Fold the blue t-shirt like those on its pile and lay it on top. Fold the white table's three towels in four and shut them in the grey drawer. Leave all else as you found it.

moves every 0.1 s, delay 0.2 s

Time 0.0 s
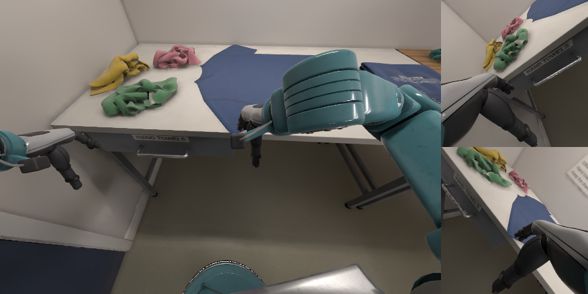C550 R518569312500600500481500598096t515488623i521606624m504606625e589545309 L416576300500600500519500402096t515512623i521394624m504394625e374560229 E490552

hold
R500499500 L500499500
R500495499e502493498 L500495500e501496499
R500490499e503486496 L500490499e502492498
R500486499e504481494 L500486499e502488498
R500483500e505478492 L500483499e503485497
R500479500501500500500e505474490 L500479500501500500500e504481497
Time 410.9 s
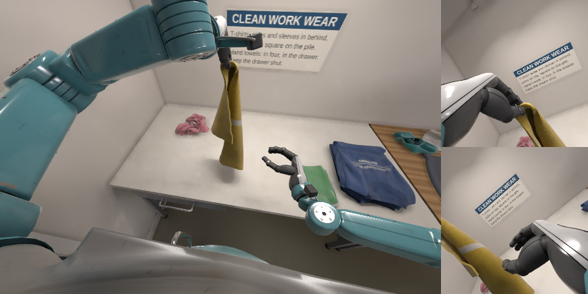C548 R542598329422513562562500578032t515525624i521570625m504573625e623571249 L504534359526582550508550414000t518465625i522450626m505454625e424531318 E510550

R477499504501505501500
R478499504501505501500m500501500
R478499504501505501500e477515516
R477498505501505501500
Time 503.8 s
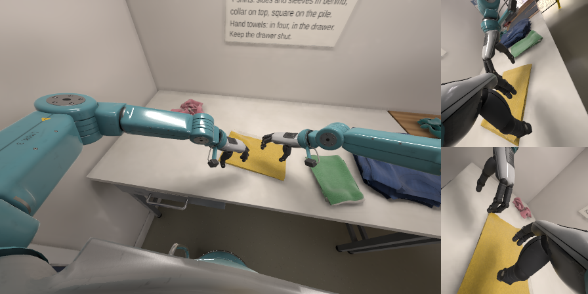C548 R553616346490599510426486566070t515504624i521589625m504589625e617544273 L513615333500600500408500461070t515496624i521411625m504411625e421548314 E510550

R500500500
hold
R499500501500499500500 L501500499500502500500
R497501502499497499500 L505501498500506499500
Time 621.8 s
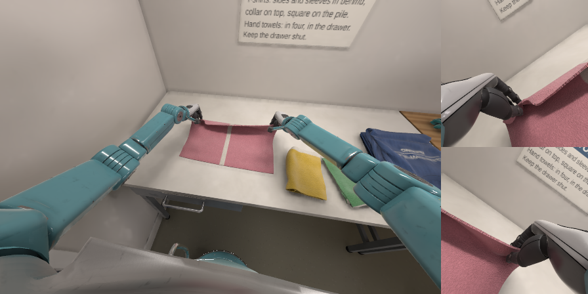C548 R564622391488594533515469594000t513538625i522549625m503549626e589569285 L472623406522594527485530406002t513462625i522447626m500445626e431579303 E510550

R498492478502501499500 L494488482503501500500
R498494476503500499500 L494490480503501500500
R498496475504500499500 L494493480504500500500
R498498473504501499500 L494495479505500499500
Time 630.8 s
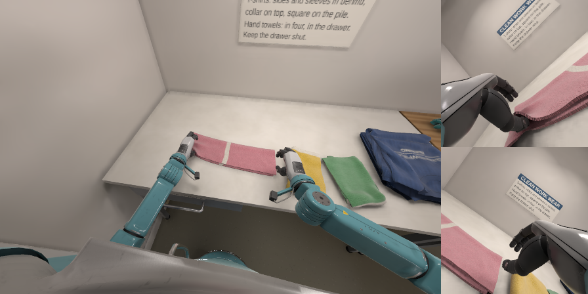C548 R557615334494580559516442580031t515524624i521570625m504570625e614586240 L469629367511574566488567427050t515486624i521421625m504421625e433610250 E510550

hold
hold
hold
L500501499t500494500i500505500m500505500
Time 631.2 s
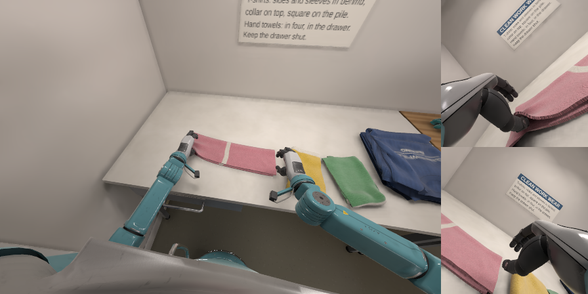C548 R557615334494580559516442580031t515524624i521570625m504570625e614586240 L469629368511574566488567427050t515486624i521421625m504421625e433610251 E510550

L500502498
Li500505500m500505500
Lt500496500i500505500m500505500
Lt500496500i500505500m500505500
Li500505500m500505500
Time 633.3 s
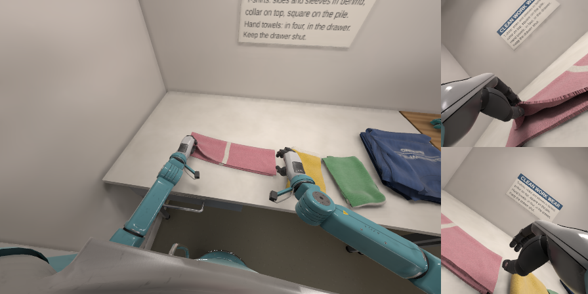C548 R557615334494580559516442580031t515524624i521570625m504570625e614586240 L469629367511574566488567427002t515465626i521448626m504448627e433610250 E510550

Lt503465484i497522489m501513492
Lt505459479i497527486m501516491
Lm502515491
hold
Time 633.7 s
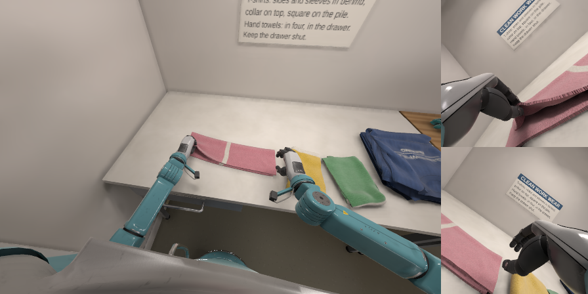C548 R557615334494580559516442580031t515524624i521570625m504570625e614586240 L469629367511574566488567427000t515463625i520451625m502449626e433610250 E510550

hold
L500494500t504461479
L500488501m501515491
L500485501
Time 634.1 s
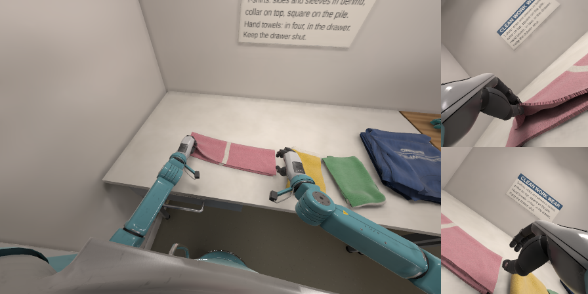C548 R557615334494580559516442580031t515524624i521570625m504570625e614586240 L469629367511574566488567427000t516462625i521453625m505450626e433610250 E510550

L500486501
L500491501m502514492
Lt504461479
hold
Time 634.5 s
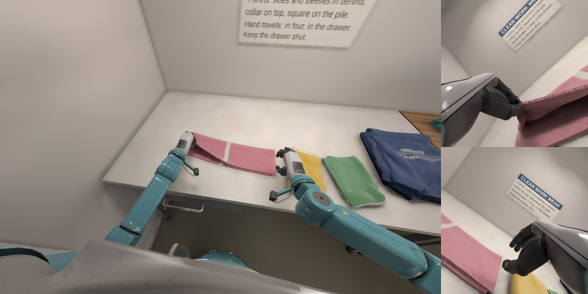C548 R557615334494580559516442580031t515524624i521570625m504570625e614586240 L469623368511574566488567427000t516461625i521453625m503452625e431609252 E510550

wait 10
Lt504462480
L500500502t502473487i498515492m500506495
L501500503t500495497i500495500m500493499
L501500503t499511500i500484501m500488499
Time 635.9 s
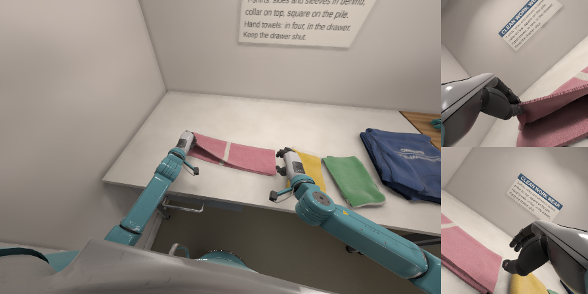C548 R557615334494580559516442580031t515524624i521570625m504570625e614586240 L469623368511574566488567427000t516461625i521452625m504451625e430609252 E510550

L501499503t499513500i500482500m501485500
L500499504t499514500i499483499m501485500
L500500503t500507500i500492500m500491501
L500500502t500501500i500499500m500497501
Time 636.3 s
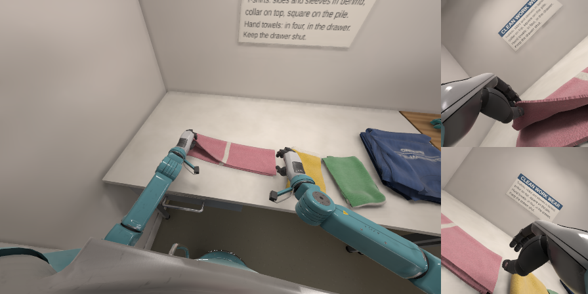C548 R557615334494580559516442580031t515524624i521570625m504570625e614586240 L469623369511574566488567427012t515467624i521440625m504441624e431609253 E510550

hold
Lm500502500
hold
hold
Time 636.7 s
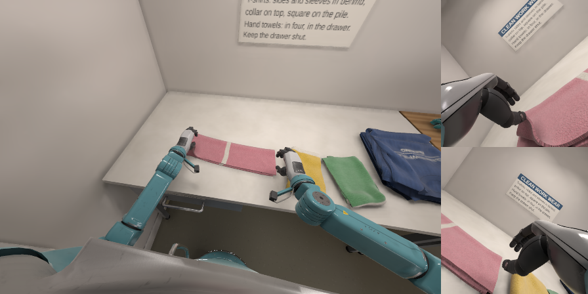C548 R557615334494580559516442580031t515524624i521570625m504570625e614586240 L469623370511574566488567427025t515473624i521433625m504433626e431609254 E510550

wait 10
L498500498
L495500496
L492500494
L490500493
L490500492
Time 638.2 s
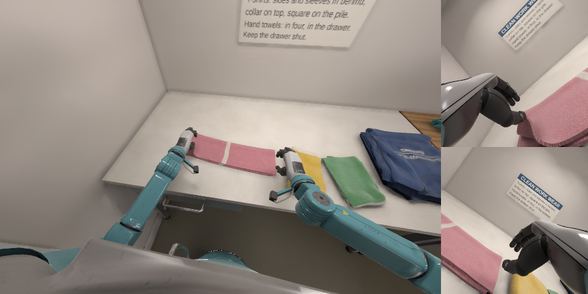C548 R557615334494580559516442580031t515524624i521570625m504570625e614586240 L468623369511574566488567427024t515473624i521434625m504433625e430609253 E510550

L490500491
L489499491
L489500491499501500500
L489498491498501499500
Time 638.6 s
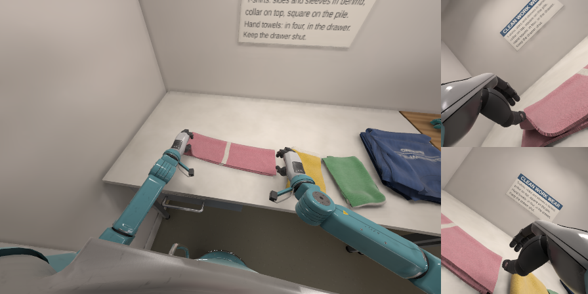C548 R557615334494580559516442580031t515524624i521570625m504570625e614586240 L465623366511574566488567427024t515473624i521434625m504434625e426608250 E510550

L489497491497501499500e478494497
L489495492497501499500e478493498
L490495492498501499500e480493497
L491494492498501498500e481493497
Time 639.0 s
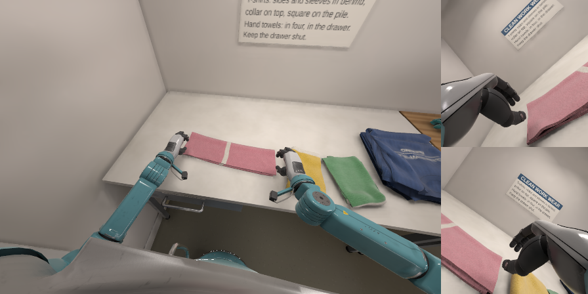C548 R557615334494580559516442580031t515524624i521570625m504570625e614586240 L460622362513575565488566426024t515473624i521434625m504434625e419607247 E510550

L492494493497502498500e482492499
L493492494497502499500e482491501
L494490495497502499500
L495488495496501499500
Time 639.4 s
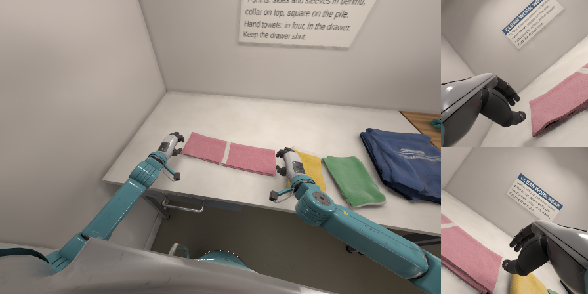C548 R557615334494580559516442580031t515524624i521570625m504570625e614586240 L456620358516578561488563423024t515473624i521434625m504434625e410603246 E510550

L495488495496501499500
L496489496497501499500
L497492498498501499500
L499495499
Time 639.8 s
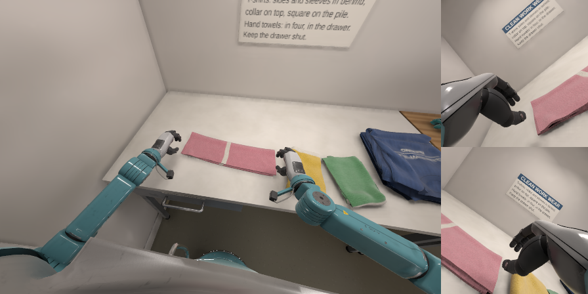C548 R557615334494580559516442580031t515524624i521570625m504570625e614586240 L453615355518580556487559420024t515473624i521434625m504434625e403599247 E510550

hold
hold
hold
hold
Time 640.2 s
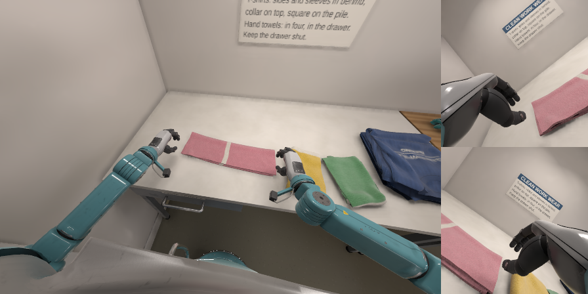C548 R557615334494580559516442580031t515524624i521570625m504570625e614586240 L453613355519581555487558419024t515473624i521434625m504434625e400598248 E510550

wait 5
R496500502498497500500t500494500i500506500m500506500 L499499500
R492499505496494499500t500488500i500512500m500512500 L498498498
R487498509495490498500t500483500i500517500m500517500 L496498497
R483497511493487498500t500485500i500515500m500515500 L496497496501499501500
R481498512492486498500m500509500 L497497495
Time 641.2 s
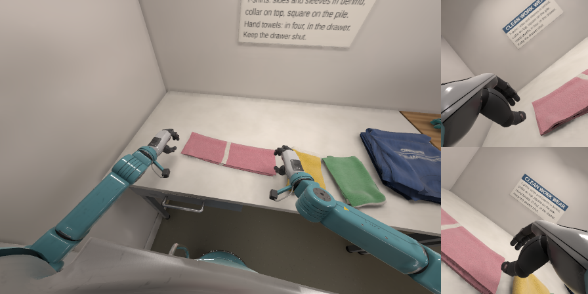C548 R555615335492583556510445583045t515517624i521577625m504577625e614585242 L452612354519581555487558419024t515473624i521434625m504434625e400597248 E510550

R481498512492485498500 L497497494
R482499512492485498500 L496497495501499501500
R482498512493485498500 L497498495
R481499512493485498500 L498498495
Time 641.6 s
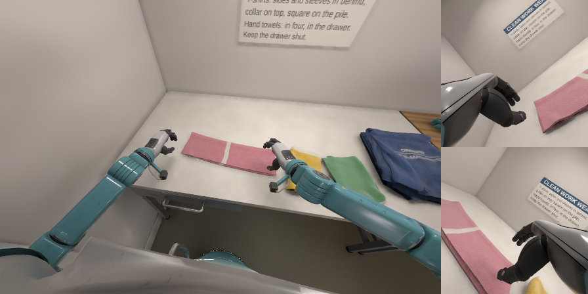C548 R547615340484589544490455589069t515505624i521589625m504589625e615581251 L451611352518581556487558420024t515473624i521434625m504434625e399597246 E510550

R481499512494485497500e496480528 L498497495500500501500
R481500513495485496500e494479529 L497498496501499501500
R481500513496485495500e492480528 L497499496
R481502512496485495500e489480528 L498498496
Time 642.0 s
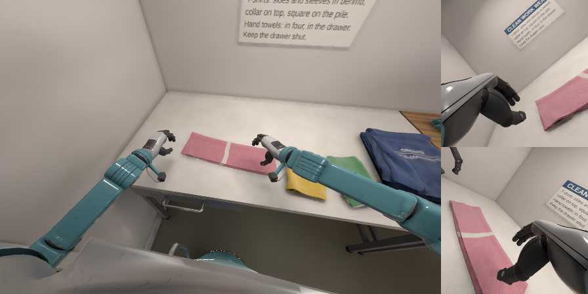C548 R538615344480593531469464588070t515505624i521589625m504589625e614573262 L450610350516581557487559420024t515473624i521434625m504434625e399597243 E510550

R481502512497485495500e487478528 L498498495500500501500
R481503513497485495500e485477528 L498499495
R481504513496485495500 L498499496
R481504512496485495500 L499498496501499500500
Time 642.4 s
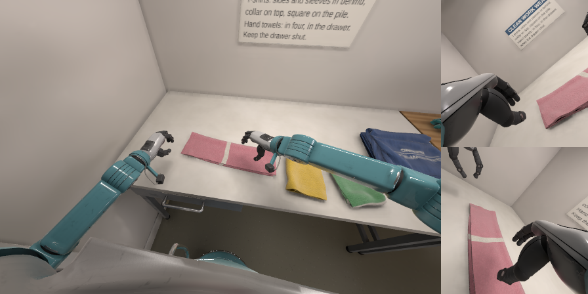C548 R530616349481596522447471580070t515505624i521589625m504589625e609565274 L449609348515580558487559421024t515473624i521434625m504434625e398597241 E510550

R482504512497485495500 L499498495
R483505512497485495500 L498499495501500501500
R484505512497485495500 L498499495
R484505512497485495500 L499499494500499501500
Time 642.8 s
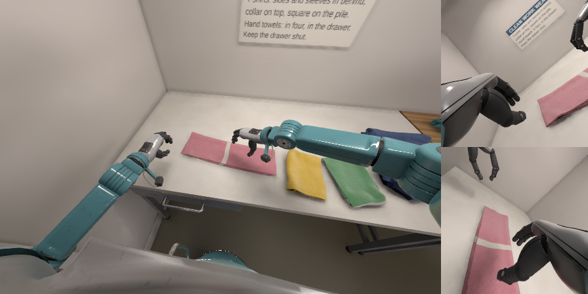C548 R522618354485598514429480567070t515505624i521589625m504589625e600554285 L448608346514580558487560421024t515473624i521434625m504434625e398597239 E510550

R484506510497485495500 L500499493
R484509508497484495500 L499499493501499501500
R485511508497484495500 L498499493502499501500
R486512508498484494500 L499499493501499501500
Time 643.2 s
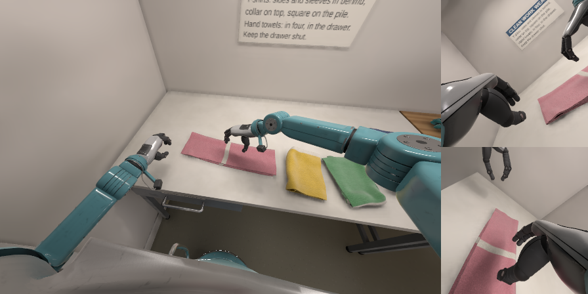C548 R516620358490599506415488551070t515505624i521589625m504589625e587554292 L447608344513580559487560421024t515473624i521434625m504434625e398596236 E510550

R488513508499485494500 L499499493501499501500
R490511507499488496500 L499500493
R493509504499491497500 L500500495
L500500497
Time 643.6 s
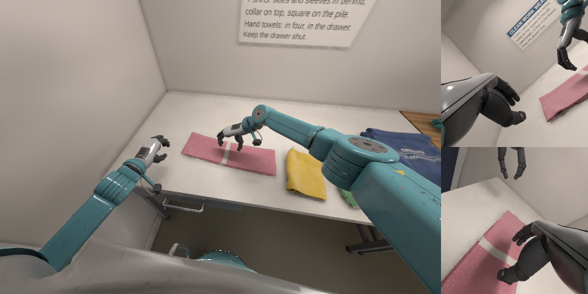C548 R510625361497600502405496530070t515505624i521589625m504589625e569559295 L447608341511579560487561422024t515473624i521434625m504434625e400597232 E510550

R500502501500499499500
hold
R500500500
hold
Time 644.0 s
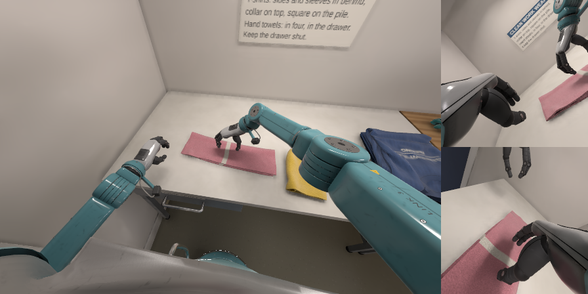C548 R509627362498600501403498525070t515505624i521589625m504589625e556559295 L447608339511579561487562422024t515473624i521434625m504434625e400596230 E510550

hold
hold
R500503500e495505499 L500503500e506506498
R499510500e497518498 L500509501e516516494
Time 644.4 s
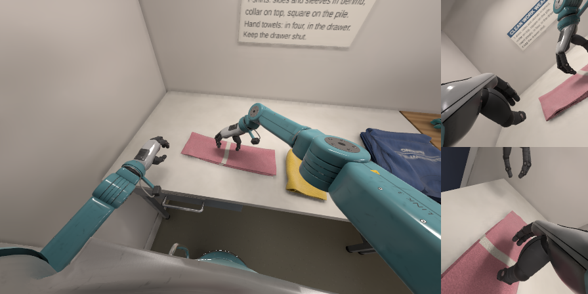C548 R509627362499600501403498525070t515505624i521589625m504589625e557559295 L447608339511579561487562422024t515473624i521434625m504434625e400596230 E510550

R499517499499500500500e502532498 L500516500e521525492
R501517501e504537498 L500517500e520527492
R502511502e501530497 L500511500e518521494
R501502501501500500500e497516496 L500503500e514511496
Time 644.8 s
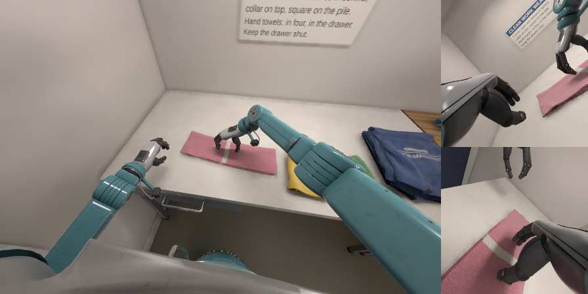C548 R508628360498600500403498525070t515505624i521589625m504589625e556562293 L447608338511579560487561422024t515473624i521434625m504434625e405598227 E510550

R500499500 Le507503498
hold
hold
hold
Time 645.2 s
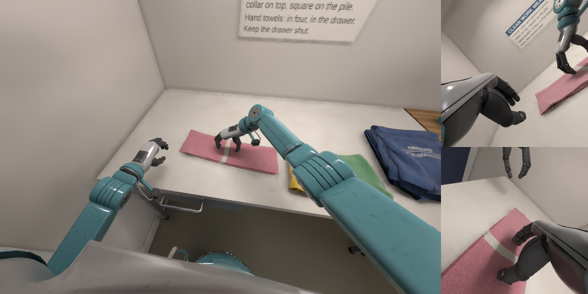C548 R509627360498600500403498525070t515505624i521589625m504589625e556568291 L446607338511579561487562422024t515473624i521434625m504434625e411601224 E510550

R500505500
R500509500500500499500
R500507500 L500500500
hold
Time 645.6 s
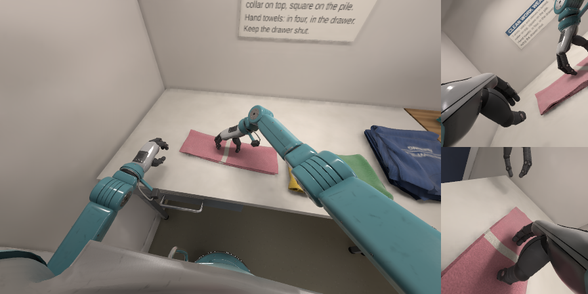C548 R509628360498600500403498525070t515505624i521589625m504589625e555568291 L446608337511579561487562422024t515473624i521434625m504434625e411601224 E510550

hold
R501503499t500507500i500495500m500495500
hold
Ri500495500m500495500
Rt500506500i500495500m500495500
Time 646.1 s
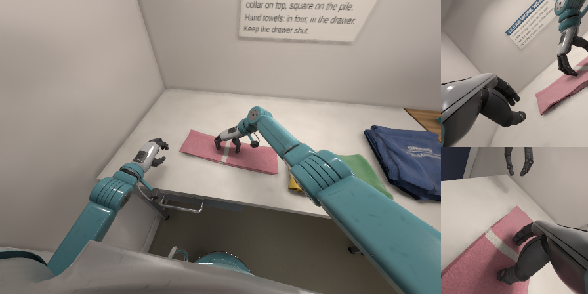C548 R508629360499600501403499525069t515505624i521589625m504589625e554567291 L446608337511579561487562422024t515473624i521434625m504434625e411601224 E510550

Rt500506500i500495500m500495500
Ri500495500m500495500
Rt500505500i500495500m500495500
Rt500504500i500495500m500495500
